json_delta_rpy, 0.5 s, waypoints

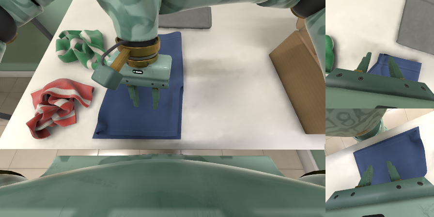R 340 45 99, -31 4 -95, 14 99 0, 40. L 711 104 91, 46 2 -89, 3 -100 -1, 48. Base. Head 0 69. Camera 221 0 362, 36 0 -93, 0 -100 0

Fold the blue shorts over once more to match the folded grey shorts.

{"right": {"position": {"x": 53.8, "y": -50.7, "z": 7.6}, "rotation": {"roll": -2.0, "pitch": -4.7, "yaw": -19.8}, "grip": 0.39}, "left": {"position": {"x": -0.4, "y": -2.0, "z": 3.8}, "rotation": {"roll": 0.1, "pitch": 0.7, "yaw": -11.1}}, "base": {"forward": 0.1, "left": -0.1, "turn_left": 0.0}, "head": {"pan": 0.0, "tilt": -0.1}}
